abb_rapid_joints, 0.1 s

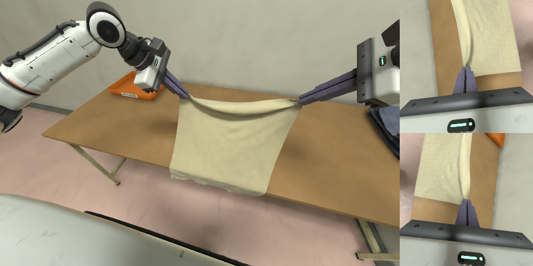R joints 103 58 -81 107 94 -72 -44, 538 -186 1128, 46 37 -81, 87 0 50, 2. L joints 80 57 -60 110 84 -76 -44, 538 186 1084, 46 -38 -80, -87 0 -50, 3. Torso joints 376. Base. Head 15 48. Camera 144 21 1344, 65 17 -74, 26 -97 0
T_ROB_R: MoveAbsJ [102.6,57.7,-80.6,106.9,94.4,-71.8,-43.9], vmax, fine, tool0;
T_ROB_R: g_MoveTo 2.0;
T_ROB_L: MoveAbsJ [79.9,56.6,-60.1,110.0,84.0,-76.2,-44.3], vmax, fine, tool0;
T_ROB_L: g_MoveTo 3.2;
Set_torso [376.3];
Set_base [0.0,0.0,0.0];
Set_head [15.0,47.9];

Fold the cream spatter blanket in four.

T_ROB_R: MoveAbsJ [102.7,57.8,-80.5,107.1,94.4,-71.8,-43.7], vmax, fine, tool0;
T_ROB_R: g_MoveTo 3.5;
T_ROB_L: MoveAbsJ [79.9,56.7,-60.0,110.1,84.0,-76.2,-44.2], vmax, fine, tool0;
T_ROB_L: g_MoveTo 0.0;
Set_head [14.9,47.9];
